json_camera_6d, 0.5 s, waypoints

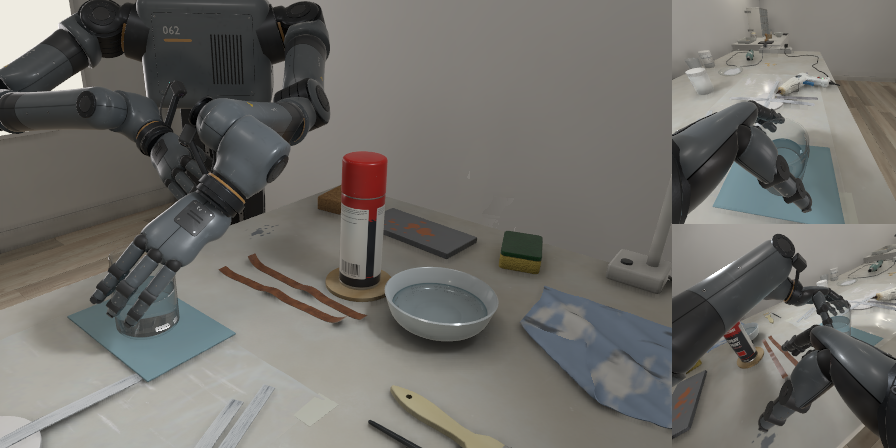R -188 -61 888, 79 54 30, 8 39 -92, 96, tips 17 -13 122, 29 102 125, 6 107 124, -18 107 121. L -254 69 681, -57 68 46, 27 -38 89, 96, tips 18 17 120, 29 -109 122, 6 -107 125, -18 -107 121. Camera 413, 2 -92 -40
{"right": {"position": [-0.188, -0.061, 0.888], "rotation": [0.607, -0.748, -0.267, 0.078, 0.391, -0.917], "gripper": 0.096, "thumb": [0.017, -0.013, 0.122], "index": [0.029, 0.102, 0.125], "middle": [0.006, 0.107, 0.124], "ring": [-0.018, 0.107, 0.121]}, "left": {"position": [-0.254, 0.069, 0.681], "rotation": [-0.777, -0.629, -0.031, 0.271, -0.378, 0.885], "gripper": 0.096, "thumb": [0.018, 0.017, 0.120], "index": [0.029, -0.109, 0.122], "middle": [0.006, -0.107, 0.125], "ring": [-0.018, -0.107, 0.121]}}

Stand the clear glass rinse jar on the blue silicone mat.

{"right": {"position": [-0.187, -0.061, 0.888], "rotation": [0.607, -0.748, -0.267, 0.078, 0.391, -0.917], "gripper": 0.096, "thumb": [0.017, -0.013, 0.121], "index": [0.029, 0.106, 0.123], "middle": [0.006, 0.108, 0.124], "ring": [-0.018, 0.106, 0.121]}, "left": {"position": [-0.216, 0.025, 0.651], "rotation": [-0.778, -0.628, -0.031, 0.270, -0.378, 0.886], "gripper": 0.096, "thumb": [0.017, 0.013, 0.122], "index": [0.029, -0.107, 0.123], "middle": [0.006, -0.107, 0.125], "ring": [-0.018, -0.107, 0.121]}}
